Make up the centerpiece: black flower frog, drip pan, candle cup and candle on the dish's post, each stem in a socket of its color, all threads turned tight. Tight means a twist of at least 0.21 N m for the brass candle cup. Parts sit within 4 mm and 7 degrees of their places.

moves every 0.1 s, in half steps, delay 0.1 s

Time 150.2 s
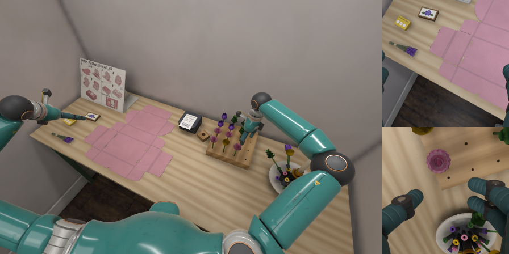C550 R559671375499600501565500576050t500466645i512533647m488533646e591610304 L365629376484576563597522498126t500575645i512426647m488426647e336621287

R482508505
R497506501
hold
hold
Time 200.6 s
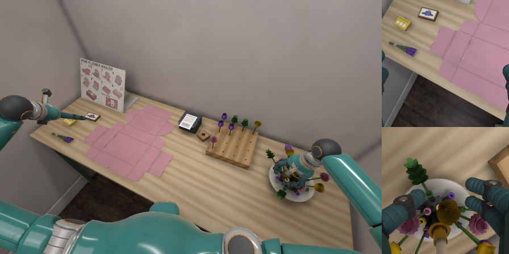C550 R591672329487599511456484589045t500469645i512530647m488530647e606614248 L365628376484576563598522498126t500575645i512426647m488426647e336620287

R460478582521560522500
R460486582521558526500
R462494580520558531500
R463500579521558534500
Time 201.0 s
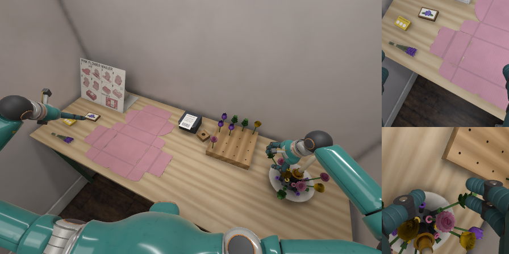C550 R582667347481593533500467594045t500469645i512530647m488530647e607615254 L365628376484576563597522498126t500575645i512426647m488426647e336620287

R462502580519556535500
R462506580519552540500
R462510583517550543500
R462514583515548545500
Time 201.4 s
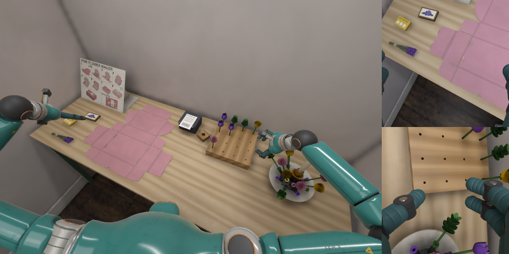C550 R572667367474579556552462577045t500469645i512530647m488530647e607616264 L365628376484576563598522498126t500575645i512426647m488426647e336620287

R462518583515546545500
R461522585516542547500e494514561
R460524586513538548500e491514569
R464524584513532545500
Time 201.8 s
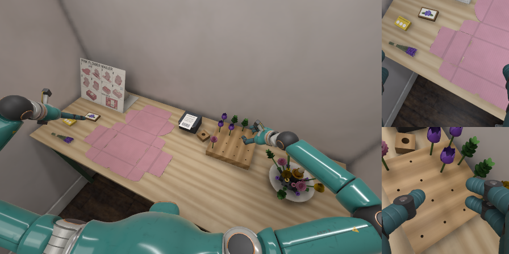C550 R564671386470563572583480552045t500469645i512530647m488530647e606619277 L365628376484576563597522498126t500575645i512426647m488426647e336621287

R468528575511526537500
R479526551506518526500
R489516526504510515500
R498508511
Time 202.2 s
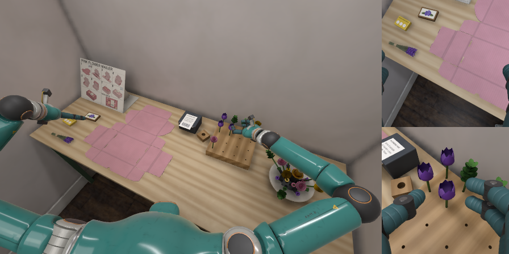C550 R557676399469552580593498538045t500469645i512530647m488530647e605624286 L365629376484576563598522498126t500575645i512426647m488426647e336621287

R501504503502502501500
R502500501
hold
Rt500504500i500496500m500496500
